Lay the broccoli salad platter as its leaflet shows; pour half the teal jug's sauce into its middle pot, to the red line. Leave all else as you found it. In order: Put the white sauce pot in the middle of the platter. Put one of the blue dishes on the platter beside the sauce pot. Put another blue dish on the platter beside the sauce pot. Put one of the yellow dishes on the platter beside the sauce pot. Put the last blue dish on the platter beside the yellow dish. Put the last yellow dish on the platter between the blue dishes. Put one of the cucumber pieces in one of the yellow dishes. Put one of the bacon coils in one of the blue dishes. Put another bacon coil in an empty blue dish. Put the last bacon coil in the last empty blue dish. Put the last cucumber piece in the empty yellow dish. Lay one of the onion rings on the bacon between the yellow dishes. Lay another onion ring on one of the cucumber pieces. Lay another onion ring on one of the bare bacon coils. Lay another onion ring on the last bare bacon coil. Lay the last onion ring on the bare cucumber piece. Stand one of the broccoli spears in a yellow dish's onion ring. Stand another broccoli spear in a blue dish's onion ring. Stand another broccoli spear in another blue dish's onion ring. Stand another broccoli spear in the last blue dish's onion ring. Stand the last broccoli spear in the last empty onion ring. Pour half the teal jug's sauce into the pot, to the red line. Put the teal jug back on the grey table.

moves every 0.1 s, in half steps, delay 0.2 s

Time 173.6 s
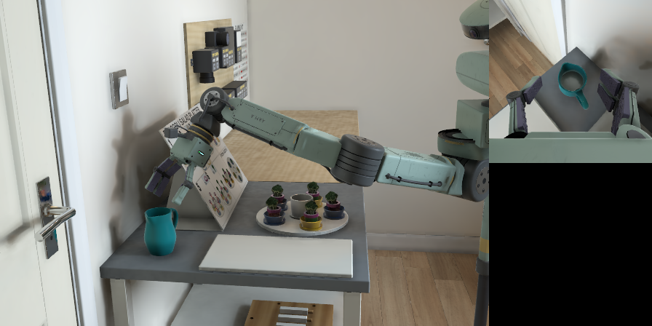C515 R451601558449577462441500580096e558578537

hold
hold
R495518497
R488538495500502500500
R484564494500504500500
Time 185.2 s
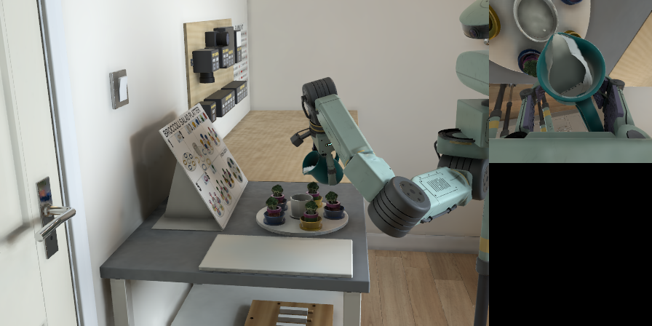C515 R553604610507592539486462592074e574593513

R500498500499500502500
hold
hold
hold
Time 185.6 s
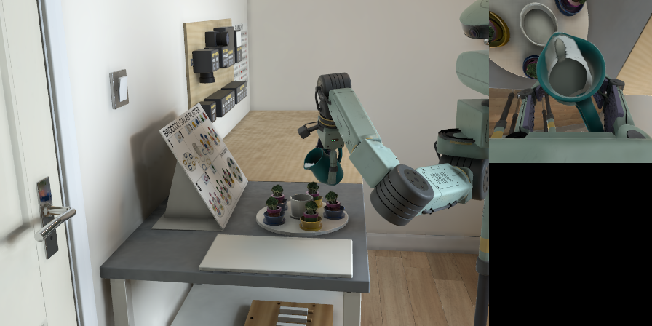C515 R553604610500594535489465593074e575590513

hold
hold
hold
hold
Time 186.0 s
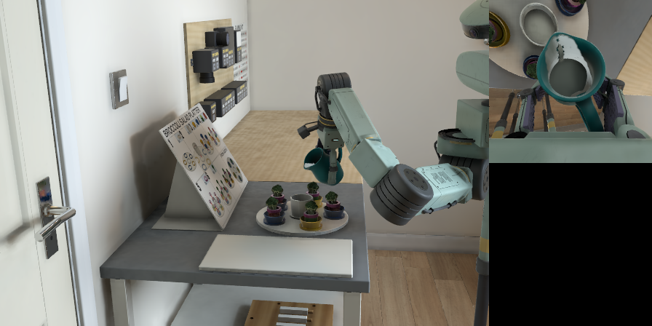C515 R553604610500594535489465593073e575590513

hold
hold
hold
hold
